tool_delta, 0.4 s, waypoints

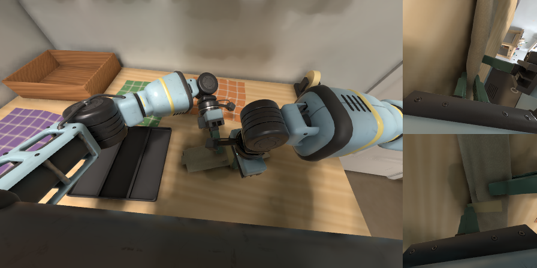R 107 407 171, -1 100 7, -20 -7 98, 0. L 53 408 224, 21 55 -81, 14 -83 -53, 15. Base. Head 5 55. Camera 431, 0 82 57, 100 0 0

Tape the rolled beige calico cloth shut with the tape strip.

R500496507504500500501 L500500500500500500496 B500500500
